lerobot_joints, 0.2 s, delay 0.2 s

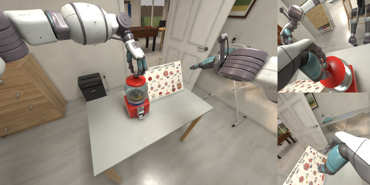R joints 112 75 -77 133 32 -79 145, 721 -334 1141, 74 35 -57, 43 -90 0, 27, tips 21 25 153, 22 92 155, 9 54 93. L joints 135 27 -104 77 142 -84 -86, 737 18 1098, 1 1 -100, 65 76 1, 36, tips 22 -30 153, 33 -86 154, 9 -86 154. Torso joints 418. Base. Head 0 41. Camera 228 -1 1377, 75 0 -66, 0 -100 0
{"right_j1.pos": 112.0, "right_j2.pos": 75.2, "right_j3.pos": -77.5, "right_j4.pos": 133.2, "right_j5.pos": 31.9, "right_j6.pos": -79.5, "right_j7.pos": 145.4, "right_grip.pos": 23, "right_thumb_x.pos": 21.3, "right_thumb_y.pos": 25.1, "right_thumb_z.pos": 153.2, "right_index_x.pos": 21.9, "right_index_y.pos": 91.6, "right_index_z.pos": 154.8, "right_middle_x.pos": 8.7, "right_middle_y.pos": 54.2, "right_middle_z.pos": 92.5, "left_j1.pos": 135.0, "left_j2.pos": 26.6, "left_j3.pos": -103.9, "left_j4.pos": 76.5, "left_j5.pos": 141.9, "left_j6.pos": -83.6, "left_j7.pos": -86.1, "left_grip.pos": 31, "left_thumb_x.pos": 21.6, "left_thumb_y.pos": -29.6, "left_thumb_z.pos": 152.9, "left_index_x.pos": 33.4, "left_index_y.pos": -86.4, "left_index_z.pos": 154.3, "left_middle_x.pos": 8.9, "left_middle_y.pos": -86.5, "left_middle_z.pos": 154.3, "t1.pos": 417.5, "forward.pos": 0.0, "left.pos": 0.0, "turn_left.pos": 0.0, "pan.pos": 0.1, "tilt.pos": 41.4}

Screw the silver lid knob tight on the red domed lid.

{"right_j1.pos": 112.0, "right_j2.pos": 75.2, "right_j3.pos": -77.5, "right_j4.pos": 133.0, "right_j5.pos": 31.9, "right_j6.pos": -79.4, "right_j7.pos": 145.4, "right_grip.pos": 23, "right_thumb_x.pos": 21.2, "right_thumb_y.pos": 24.9, "right_thumb_z.pos": 153.2, "right_index_x.pos": 22.2, "right_index_y.pos": 91.9, "right_index_z.pos": 154.7, "right_middle_x.pos": 8.7, "right_middle_y.pos": 55.1, "right_middle_z.pos": 91.9, "left_j1.pos": 137.1, "left_j2.pos": 30.8, "left_j3.pos": -106.1, "left_j4.pos": 82.6, "left_j5.pos": 141.5, "left_j6.pos": -71.3, "left_j7.pos": -71.9, "left_grip.pos": 31, "left_thumb_x.pos": 21.8, "left_thumb_y.pos": -29.5, "left_thumb_z.pos": 152.8, "left_index_x.pos": 33.8, "left_index_y.pos": -86.5, "left_index_z.pos": 154.3, "left_middle_x.pos": 8.9, "left_middle_y.pos": -86.2, "left_middle_z.pos": 153.9, "t1.pos": 417.4, "forward.pos": -0.1, "left.pos": 0.1, "turn_left.pos": 0.0, "pan.pos": 0.2, "tilt.pos": 41.4}
